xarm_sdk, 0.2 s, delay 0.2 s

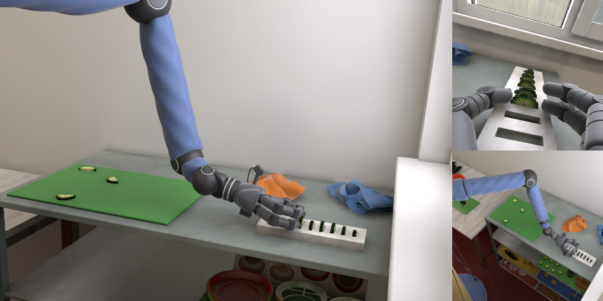R -225 -1087 46, -74 -63 -22, -67 73 17, 45, tips 0 -35 159, 15 32 160, -15 33 160. Base. Camera -1106 -301 515, 82 -51 -26, -52 -85 5
arm.set_servo_cartesian([-224.5, -1087.4, 45.7, 142.6, -73.9, -101.1])
arm.set_gripper_position(249)
arm.move_thumb(0.0, -34.7, 159.1)
arm.move_index(15.2, 32.0, 160.3)
arm.move_middle(-15.2, 33.0, 160.1)
base.move(0.0, 0.0, 0.0)

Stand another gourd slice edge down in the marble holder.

arm.set_servo_cartesian([-203.9, -1068.7, 70.8, 150.9, -70.2, -109.0])
arm.set_gripper_position(300)
arm.move_thumb(0.0, -38.7, 162.1)
arm.move_index(15.2, 38.0, 165.3)
arm.move_middle(-15.2, 38.1, 165.2)
